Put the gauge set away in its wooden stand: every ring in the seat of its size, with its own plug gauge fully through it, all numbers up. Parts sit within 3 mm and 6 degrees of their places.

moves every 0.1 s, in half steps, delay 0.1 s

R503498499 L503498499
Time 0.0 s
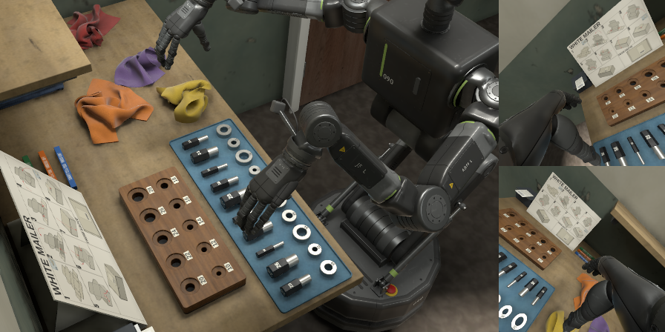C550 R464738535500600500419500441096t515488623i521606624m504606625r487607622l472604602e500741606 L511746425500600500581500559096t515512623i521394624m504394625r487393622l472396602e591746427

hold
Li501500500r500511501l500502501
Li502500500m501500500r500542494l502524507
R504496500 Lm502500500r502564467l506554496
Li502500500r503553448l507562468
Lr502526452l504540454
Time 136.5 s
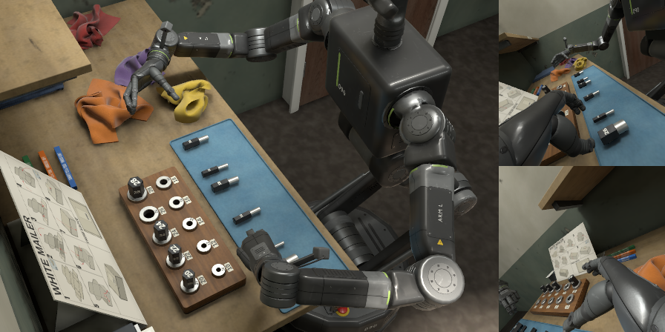C550 R441774532542523412412486455096t515488623i521606624m504606625r487607622l472604602e513788611 L516787421519591537548524416056t515489624i524418625m507418626r490460566l478460559e591757390

L538540509518502477500
L527534509509502486500
L515520505
hold
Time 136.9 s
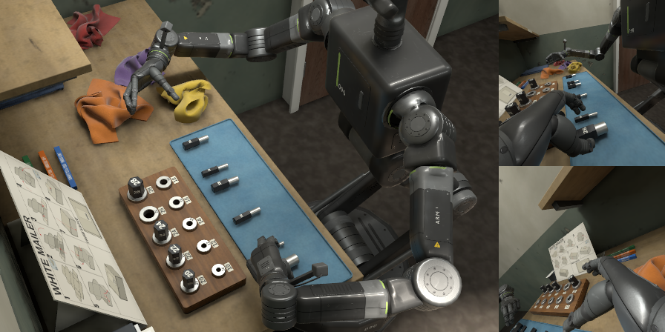C550 R441774532542523412412486455096t515488623i521606624m504606625r487607622l472604602e513788611 L523794423532583546551526418056t515489624i524418625m507418626r490460566l478460559e593760391

L502500501500500500500
hold
hold
L500508504t500495500i500505500m500506499
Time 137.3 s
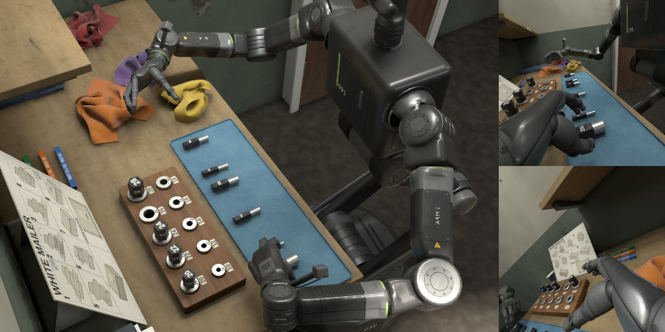C550 R441774532542523412412486455096t515488623i521606624m504606625r487607622l472604602e513788611 L523795423532583546551526418056t515489624i524418625m507418626r490460566l478460559e593760391

L499522506
L496536509t500495500i500505500
L496540509t500496500i500505500m500505500
L496534509t500496500i500505500m500504500
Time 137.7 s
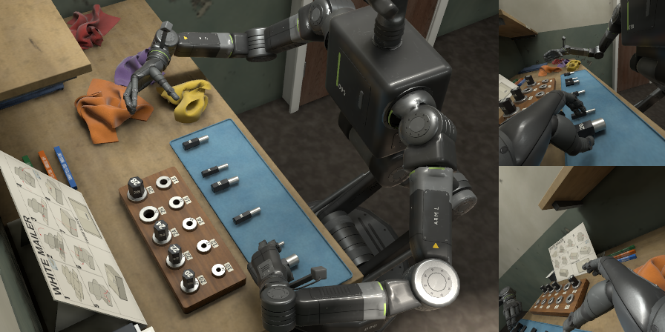C550 R441774532542523412412486455096t515488623i521606624m504606625r487607622l472604602e513788611 L523800425532583546551526418046t515484624i524423625m507423625r490460566l478460559e592763392

L497526505t500496500i500505500m500504500
Lt500496500i500505500m500505500
L502504501t500496500i500505500
L502500501t500496500i500505500m500504500
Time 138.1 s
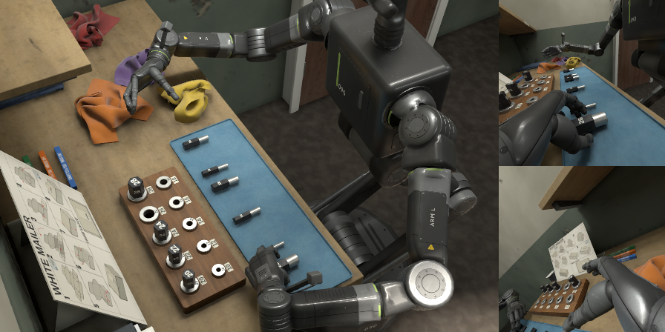C550 R441774532542523412412486455096t515488623i521606624m504606625r487607622l472604602e513788611 L522804425532583546551526418035t515480624i524429625m507429625r490460566l478460559e591765393

Lt500496500i500505500m500505500
L502500501t500496500i500505500m500499500
Lt500496499i500502499m500502499
Lt501485497i499507498m499507498r500499498l501500499
L502498501t502475492i498512496m499512496r500500497l501500497
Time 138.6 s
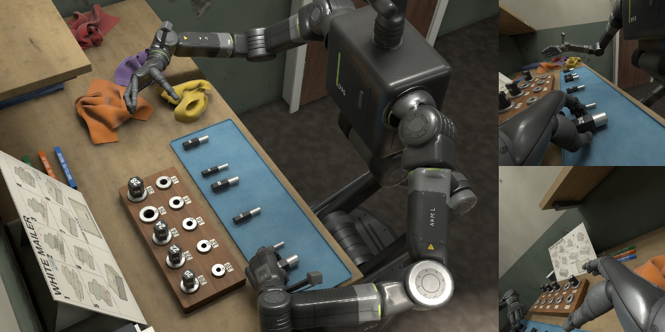C550 R441774532542523412412486455096t515488623i521606624m504606625r487607622l472604602e513788611 L522805426532583546551526418030t515476624i524433626m507430625r490460566l478460559e591765393

L500484500499500502500t503473491i498514496m499514495e500488496
L496468500497500505500t503472491i498515496m499515495r500500497e502482492
L479446506495500511500t503474491r500500497l500500498
L463434516489500517500t503473491m500514495l500500498
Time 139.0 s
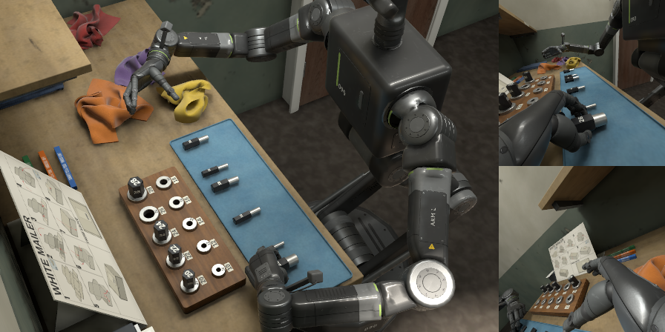C550 R441774532542523412412486455096t515488623i521606624m504606625r487607622l472604602e513788611 L521802425531584545550526417026t515474624i523434625m506432625r490460562l479460556e591762392

L439424526480498528500r500500497l500499498
L423426536473496538500
L415436546468496542500r500499497l500499498
L416448550467496544500
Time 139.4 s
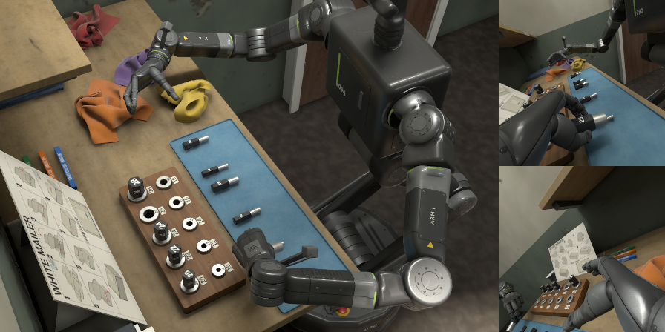C550 R441774532542523412412486455096t515488623i521606624m504606625r487607622l472604602e513788611 L508789430512594532546523414026t515475624i523434626m506432625r490460559l479459554e585759391

L417456555466496546500
L419464556468496547500r500499498l500499498e458492508
L422472560469496545500e454494511
L422476560469496545500
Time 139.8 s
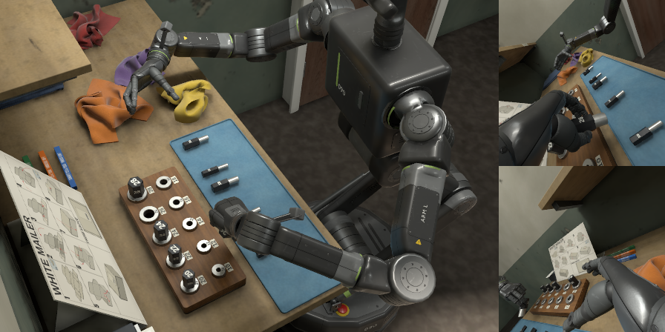C550 R441774532542523412412486455096t515488623i521606624m504606625r487607622l472604602e513788611 L490782440482598510542517411026t515475624i523434626m506432625r490459557l478459552e576758393

L423482562466496546500i498514495r499498499
L423484562466496546500
L425488563466496546500
L425490563468496547500
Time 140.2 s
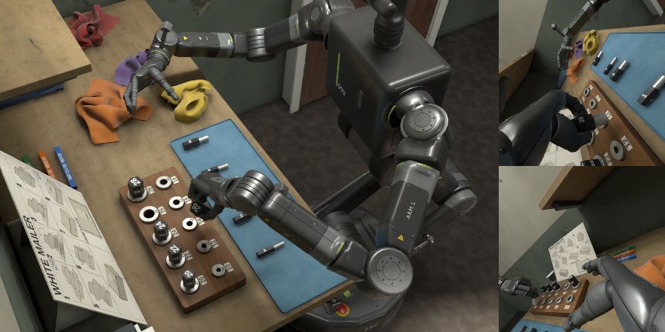C550 R441774532542523412412486455096t515488623i521606624m504606625r487607622l472604602e513788611 L473778451454588488541509409026t516475624i523434625m506432625r490457556l478458551e565760398

L423496558468496547500
L421506553469496545500
L420524532473496538500
L424538510478498532500t500473491
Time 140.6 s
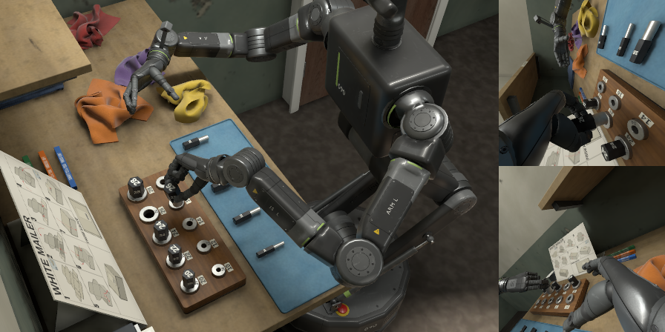C550 R441774532542523412412486455096t515488623i521606624m504606625r487607622l472604602e513788611 L456778462431566470542502409026t516474624i523434625m507432625r489457556l478458551e554766408

L443540490486500520500
L463530484493500510500
L484516488
hold
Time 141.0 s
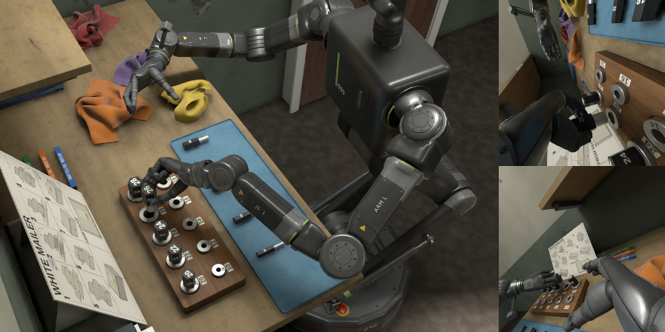C550 R441774532542523412412486455096t515488623i521606624m504606625r487607622l472604602e513788611 L445785461424555464542499409026t516474624i523434625m507432625r489457556l478458551e552769411

hold
hold
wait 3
L504496497
hold
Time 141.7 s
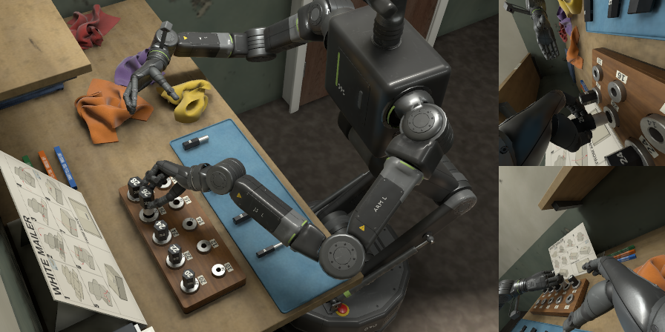C550 R441774532542523412412486455096t515488623i521606624m504606625r487607622l472604602e513788611 L444785460424555464542499409026t516474624i523434625m507432625r489457556l478458551e552769411

L504496497
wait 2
L503496499499500502500
L505500498
L505504498
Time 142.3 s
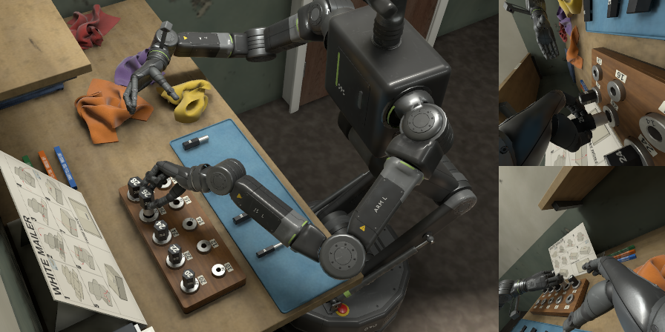C550 R441774532542523412412486455096t515488623i521606624m504606625r487607622l472604602e513788611 L444786460424554464542499409026t516474624i523434625m507432625r489457556l478458551e553770411

L505504498501500503500
L503506499
L503508499t499473491
L503508499
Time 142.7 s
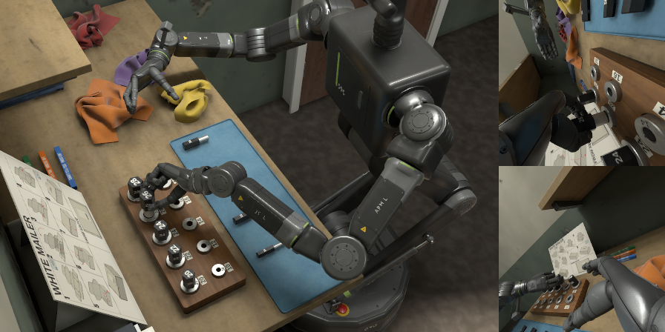C550 R441774532542523412412486455096t515488623i521606624m504606625r487607622l472604602e513788611 L445787460424553464542500409026t516474624i523434625m507432625r489457556l478458551e554771411

L503508499
L504512497
L504514497
L503508499
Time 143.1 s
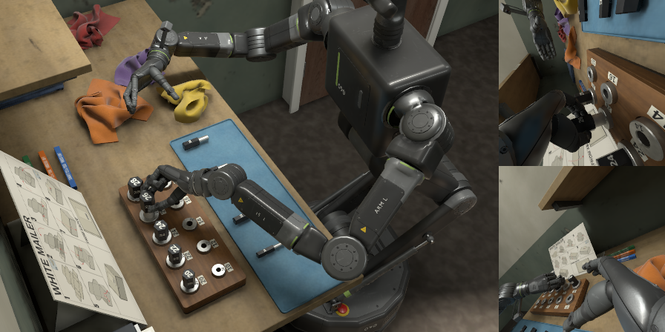C550 R441774532542523412412486455096t515488623i521606624m504606625r487607622l472604602e513788611 L445790460424554464542500409026t514474624i523434625m506432625r489457556l478458551e554772412

L503508499
L503508499
L504508497
L504508497
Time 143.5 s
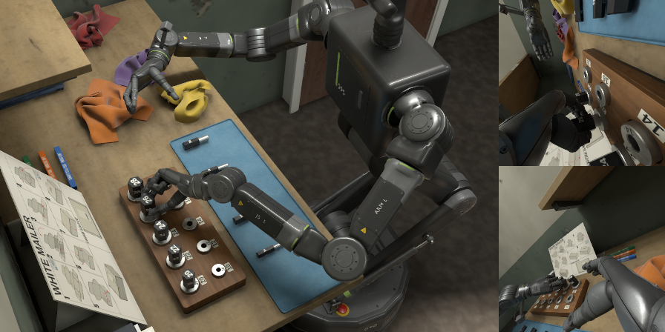C550 R441774532542523412412486455096t515488623i521606624m504606625r487607622l472604602e513788611 L445793460424554464542500409026t514474624i523434625m506432625r489457556l478458551e555773412

L504508497
L503506499
hold
hold
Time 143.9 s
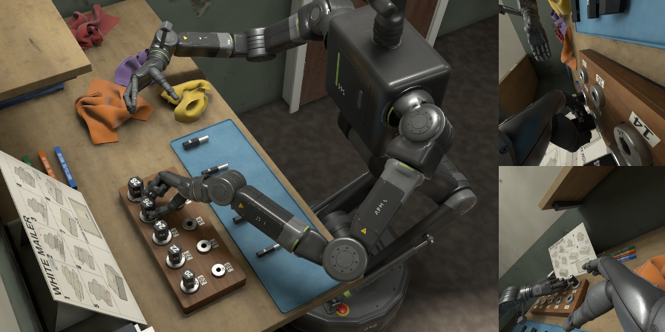C550 R441774532542523412412486455096t515488623i521606624m504606625r487607622l472604602e513788611 L445795460423553464542500409026t514474624i523434625m506432625r489457556l478458551e555774413

hold
L503498499500498500500t501481495i499510497m499510496
L503498499500496500500t500494499i500503499m500503499
L503498499500494500500t500501500i500499500m500499500
L503496499500494500500t499501500i500499500m500499500
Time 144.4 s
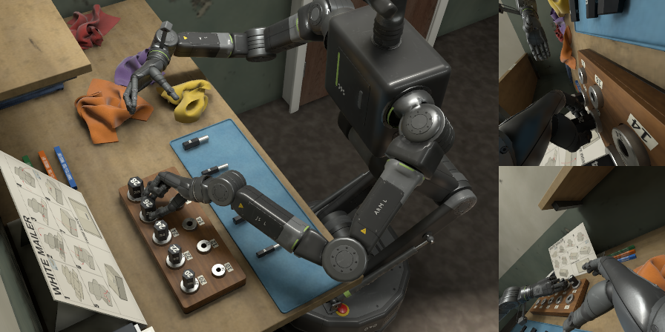C550 R441774532542523412412486455096t515488623i521606624m504606625r487607622l472604602e513788611 L445795460424554463544500410028t515475624i524433625m506431626r489457556l478458551e555775414

L503496499500494500500t499502500i499499500m500499500
L504496500t499502500i500498500m500498500
L508490502t500506500i500494500m500494500r500501502l500501501
L515480505t500507500i500491500m500492499r500502504l500502504
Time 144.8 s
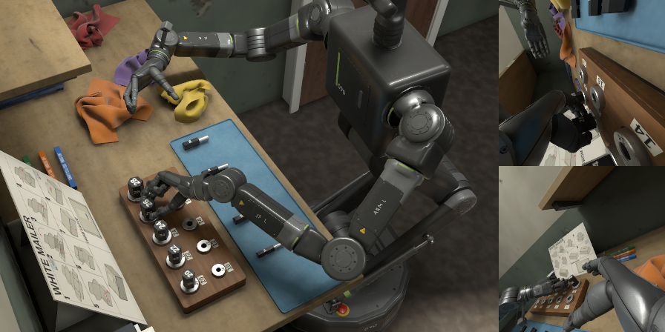C550 R441774532542523412412486455096t515488623i521606624m504606625r487607622l472604602e513788611 L445795460426554460547500412033t514477624i523431626m506429626r490457556l478458551e555776414

L524462510i500493500m500495500r501503505l501503504
L533450514500498500500t501503500m500498500r500501506l501501505
L541442520
L545442522r500500504l501500503
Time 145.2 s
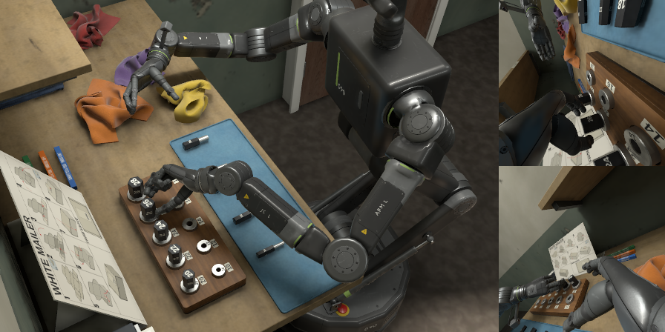C550 R441774532542523412412486455096t515488623i521606624m504606625r487607622l472604602e513788611 L450787462426554460547500412046t515483624i523423626m506422626r490460562l478461556e556775413

L537450520l501501502
L527466513r500500502l500500502
L516482508l500500502
Lr500500501
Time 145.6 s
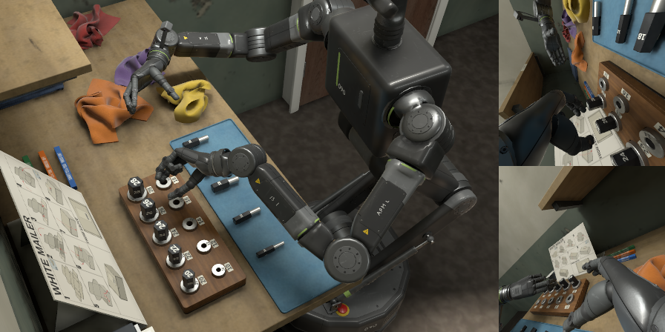C550 R441774532542523412412486455096t515488623i521606624m504606625r487607622l472604602e513788611 L456779466426554460548500412046t515484624i523423626m506422626r490460565l479461559e555773412

hold
hold
Lt500501500i500498500m500501499
Lt500507501i499491501m499510495
Lt500517501i496482501m498526480
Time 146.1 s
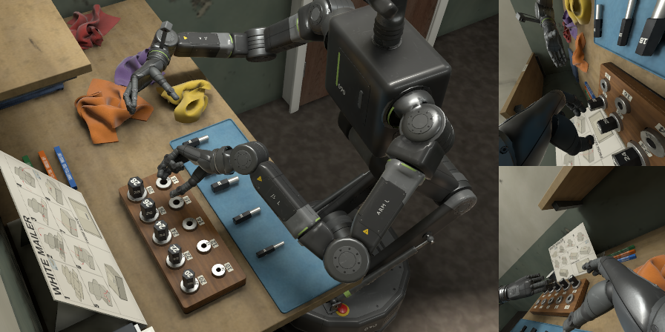C550 R441774532542523412412486455096t515488623i521606624m504606625r487607622l472604602e513788611 L456779466426554460548500412048t515485625i523420626m506425624r490460566l479461560e555773412

Lt500524499i495477499m499532460
Lt500522498i494481497m501522460
Li495489497m501509472
Lm501501488
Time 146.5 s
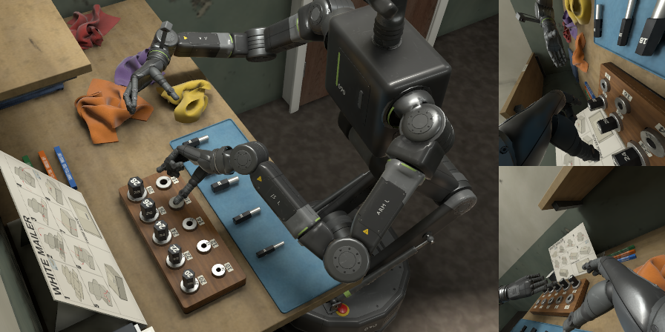C550 R441774532542523412412486455096t515488623i521606624m504606625r487607622l472604602e513788611 L456779466426554460548500412070t515511623i517396624m506456581r490460566l479461560e555773412

Lm500501494
Lm500500496
L505496503502500496500t500490501i500505501
L512494508505500489500t500485502i500511502
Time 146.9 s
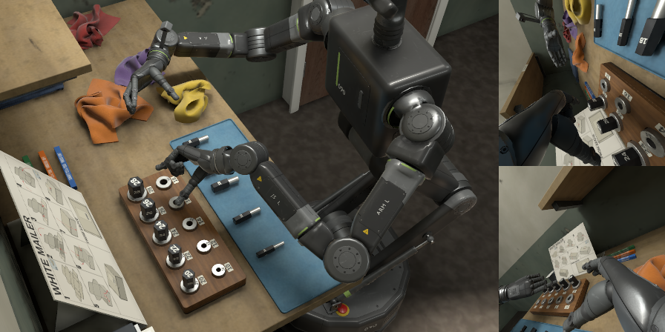C550 R441774532542523412412486455096t515488623i521606624m504606625r487607622l472604602e513788611 L457779466426555460548500412069t515510623i515395624m506456575r490460566l479461560e555773412

L520494514511500478500t500485499i500512501
L530496521518500469500t500488494i500513496
L537498525522500460500t500489486i500512490
L540504528526500455500t501489484i501513483
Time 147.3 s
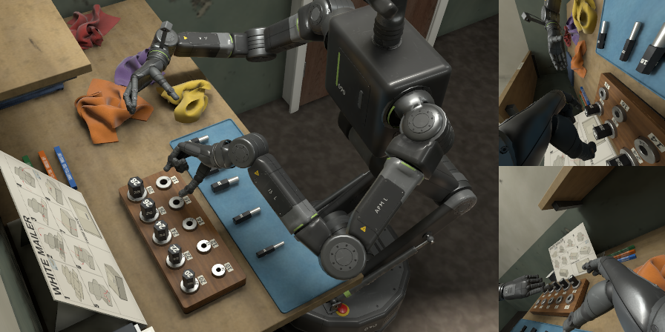C550 R441774532542523412412486455096t515488623i521606624m504606625r487607622l472604602e513788611 L462779470439572466548499412041t515491619i515413621m506456574r490460566l479461560e552770412

L540512528525500452500t501491487i501511486
L539522526525500452500i501509492
L535526524525500452500t500497498i500503498
L533530523528500451500
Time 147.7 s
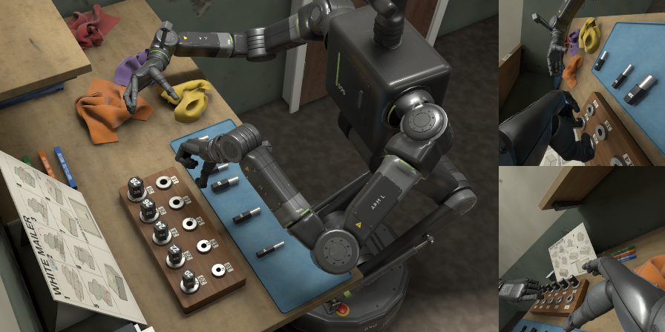C550 R441774532542523412412486455096t515488623i521606624m504606625r487607622l472604602e513788611 L470784476466592481547499412026t516482606i517425608m506456574r490460566l479461560e548768415

L532530522528500451500t500495500i500503499m500500499r500500499l500500499
L530532521525498452500t500498500i500501500m501500500r500500501l501500500
L530536521525498452500t500498499i500503499r500500499
L528538520525500452500t500501500i500499500r500500501
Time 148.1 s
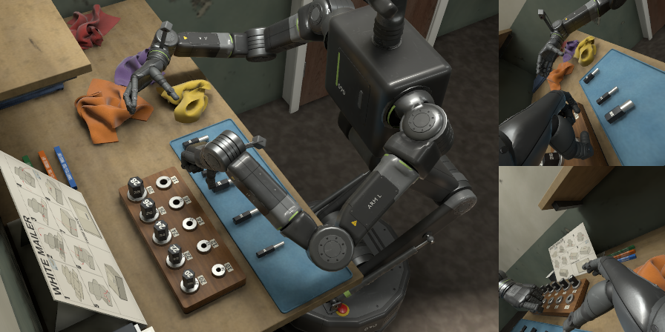C550 R441774532542523412412486455096t515488623i521606624m504606625r487607622l472604602e513788611 L477791482498600499548500412023t516479606i517427607m507456574r490460566l479461560e546771418

L527540518525500454500
L523538516522500460500m499500500
L522538515518500467500
L518534513514500476500
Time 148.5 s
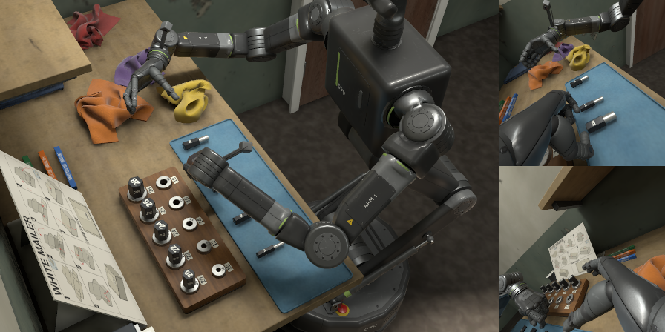C550 R441774532542523412412486455096t515488623i521606624m504606625r487607622l472604602e513788611 L483799486526595514548500412024t516480606i517426607m506456574r490460566l479461560e545775423

L514526507508500484500
L508512502
hold
hold
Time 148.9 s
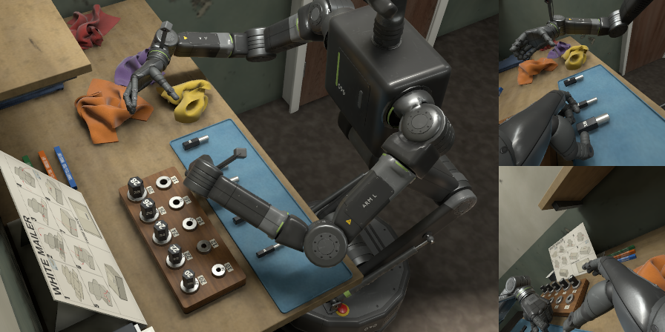C550 R441774532542523412412486455096t515488623i521606624m504606625r487607622l472604602e513788611 L485802487533593517547499412024t516480606i517426607m506456574r490460566l479461560e546777425

hold
L502512501502500501500t500497500i500502500
L504528500t500496499i500504499m500500499r500500499l500500499
L504536500t500498500i500502500m501500500l499500500
L503528499t500498500i500502500
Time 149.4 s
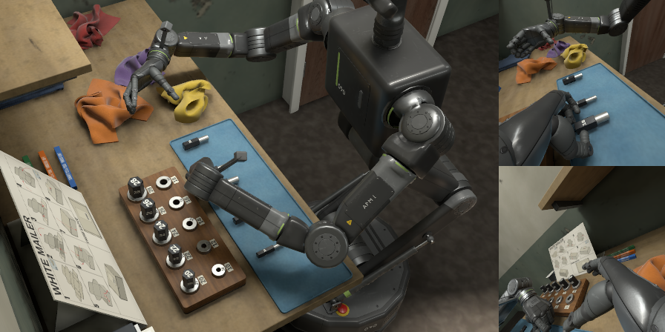C550 R441774532542523412412486455096t515488623i521606624m504606625r487607622l472604602e513788611 L485807487533593518547500412019t516477606i517429607m506456574r490460566l479461559e547779425

L503514499t501493498i501507498m500500498r500500498l500499498
L503506499t500501500i500501500m500500501r500500501l501500500
Lt501495499i501506499m499500500r500500499l501500499
Lt500502501i499497502m500500502r500500501l500500501
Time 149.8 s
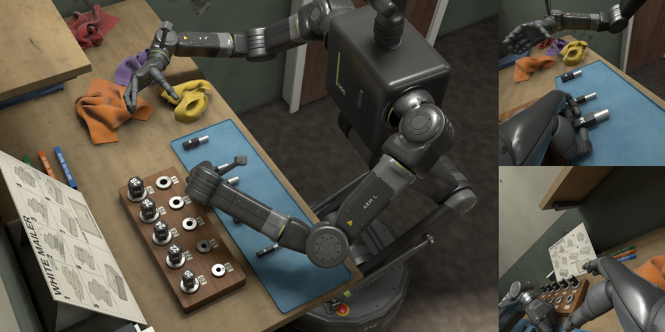C550 R441774532542523412412486455096t515488623i521606624m504606625r487607622l472604602e513788611 L485809487533593518547500412016t517475606i517432606m506456572r490460565l479461559e547779425

Lm500500503l500500501
Li500503502r500500501
hold
Lt500501500i501505500m500500502
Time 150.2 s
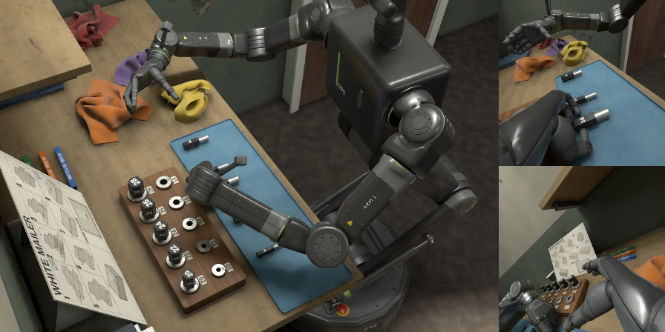C550 R441774532542523412412486455096t515488623i521606624m504606625r487607622l472604602e513788611 L485809487533593518547501412015t517476606i517435608m506457572r490460566l479461560e547779425

Li501506499
Li501506499
Li500501499
Lt500497499i500502498r500500499l500500499
Lt501494499i501505497m500499499r500500497l500500498
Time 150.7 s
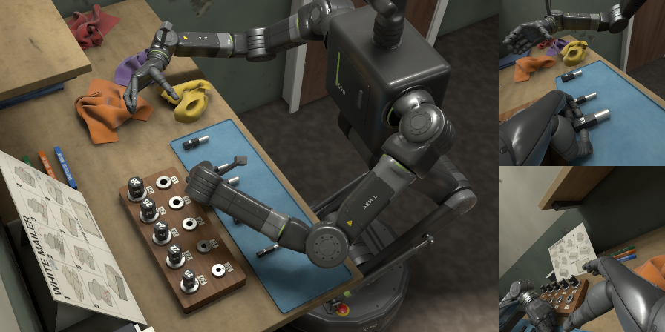C550 R441774532542523412412486455096t515488623i521606624m504606625r487607622l472604602e513788611 L484809487533593518547501412014t517476606i518437608m507457572r490460566l479461560e547779425

Lm500500497l501500497
Lt501494499i501507497r500500497
Lt500494498i501509497m500500497r500500497l501499497
Lt500493497m500500497r500500497
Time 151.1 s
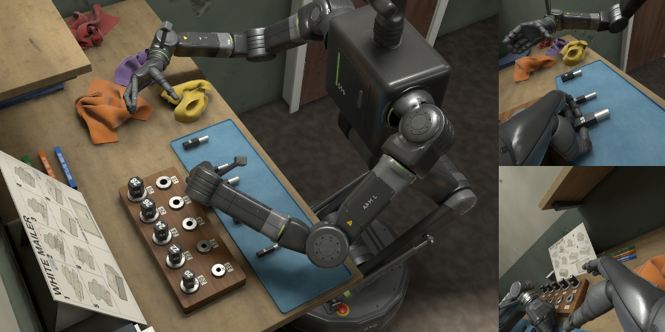C550 R441774532542523412412486455096t515488623i521606624m504606625r487607622l472604602e513788611 L485809487533593518547500412011t517473607i518437608m507457569r490460562l479461556e547779425

L503492499499500502500i502510496m500500497r500500497l500500498
L503478499497500505500t500493496m500500497r500500497l500500498
L498460499494500513500
L492444498489500522500m500499497r500499498l500499498e492472480
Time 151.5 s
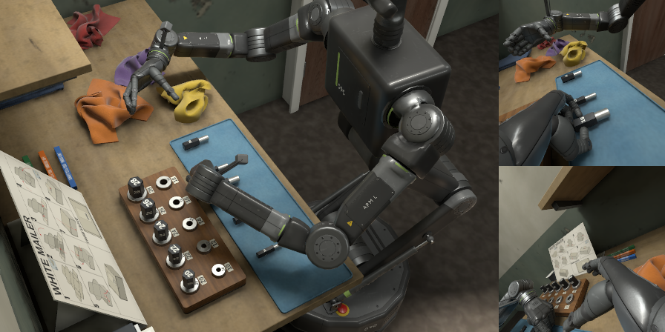C550 R441774532542523412412486455096t515488623i521606624m504606625r487607622l472604602e513788611 L484806487529594516547500412010t517472607i518437609m507456565r491460559l479460554e547778424

L484436497486500529500
L478432496482502536500
L472436498480502541500m500499499r499499498l500499499
L470442499477502542500
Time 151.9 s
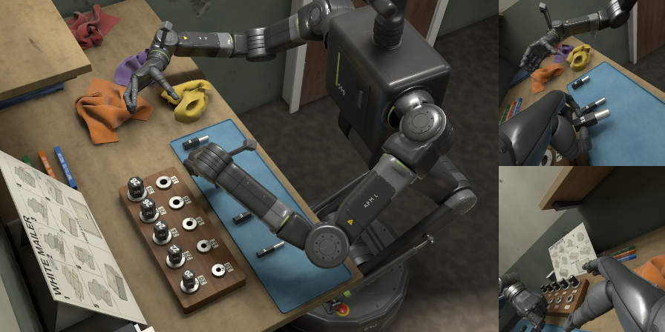C550 R441774532542523412412486455096t515488623i521606624m504606625r487607622l472604602e513788611 L479794486507600505546501411011t517472607i518437609m507455563r490459558l479459552e545772421

L468452498477502542500
L467456499477502542500
L467462499479502543500r500498499l500500499
L467464504479502543500
